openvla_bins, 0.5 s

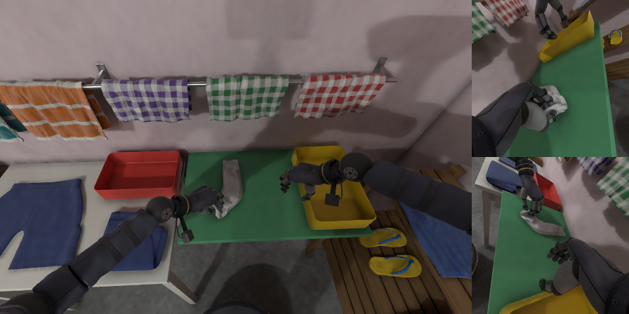R 189 116 688, 0 65 76, -84 -41 35, 47, tips 15 16 125, 21 78 125, 4 78 125, -12 78 122, -28 81 109. L -72 183 753, 22 49 84, -77 62 -16, 5, tips 16 -41 121, 21 -59 124, 4 -63 124, -12 -60 122, -28 -62 109. Base. Head 0 50. Camera 1534, 0 -64 -77

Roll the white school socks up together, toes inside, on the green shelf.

128 128 128 128 128 128 126 128 128 128 128 128 128 128 128 128 128 128 128 128 128 128 130 126 129 124 124 131 0 129 126 128 128 131 127 128 130 128 128 130 128 128 130 128 128 128 128 128 128
